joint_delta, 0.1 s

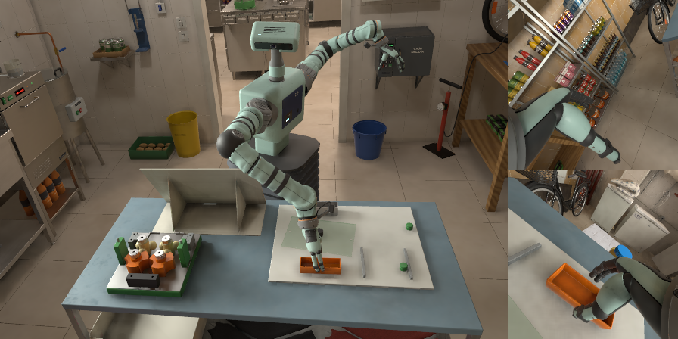R joints 72 96 -100 100 -136 54 -81, 444 -540 49, 14 19 -97, 40 -91 -13, 56, tips 13 5 104, 20 74 105, 5 74 105. L joints -30 92 62 111 123 -95 46, 360 471 330, 0 0 -100, -100 0 0, 81, tips 13 10 103, 18 -89 104, 3 -89 105. Torso joints 299. Base. Camera 829 -1432 1003, -48 70 -53, 85 51 -9

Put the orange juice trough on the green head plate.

R483487499492485486525501t500500500i500500500m500500500 L500500500500500499500500t500500500 B500500500
